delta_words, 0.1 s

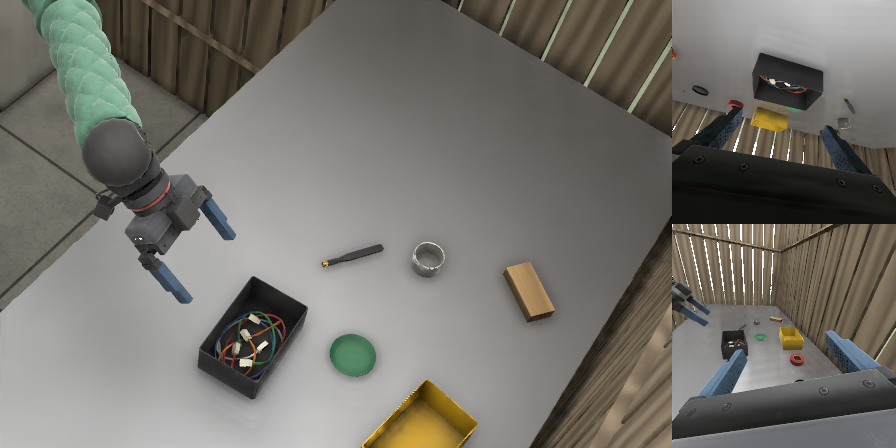R -43 1161 351, 80 7 60, 59 -33 -74, 110. L 13 1240 756, 60 74 -29, 44 0 90, 110. Camera 1405, 13 82 56, 99 -16 0

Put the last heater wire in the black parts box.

done
